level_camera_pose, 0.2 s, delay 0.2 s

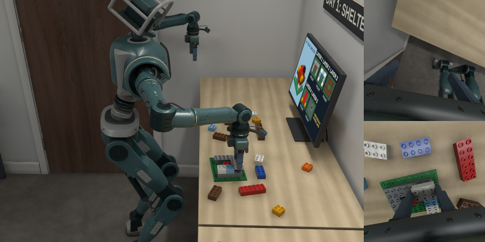R 208 871 1287, 0 100 0, 5 -1 -100, 47. L 56 732 2143, 1 100 0, 13 0 -99, 110. Base. Camera 934, 0 47 88, 100 1 0
R552718572500600500505499400047 L514683786501600500513500401110 B500500500

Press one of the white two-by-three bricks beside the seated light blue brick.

R552722572500600499505499400037
